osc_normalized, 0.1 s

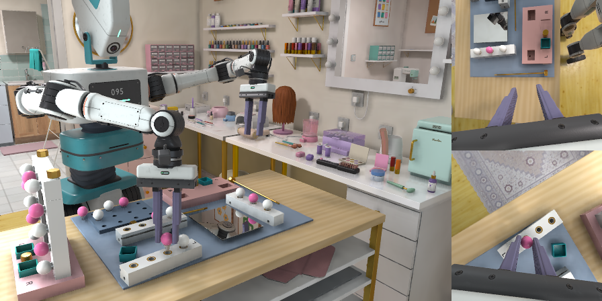R 661 -248 76, 10 -14 -98, -82 -57 0, 27. L 502 305 205, 9 -23 -97, -99 11 -11, 47. Base. Camera 1273 -780 503, -61 74 -27, 77 64 1

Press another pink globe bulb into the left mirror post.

[0.000, 0.000, 0.000, 0.000, 0.000, 0.000, 0.99, 0.000, 0.000, 0.000, 0.000, 0.000, 0.000, 0.27, 0.000, 0.000, 0.000]
